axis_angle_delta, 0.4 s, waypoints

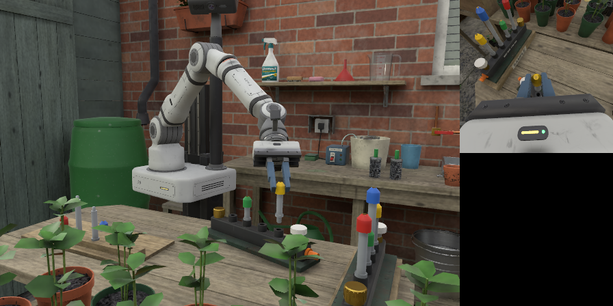R 345 725 174, 58 50 -64, 66 -75 1, 20. Camera 1053 1165 373, -76 -63 -15, -64 77 1

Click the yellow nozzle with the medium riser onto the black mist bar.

position: -1.0 -0.7 -1.5; rotation: -0.94 0.33 0.00 0.3; gripper: 0.0
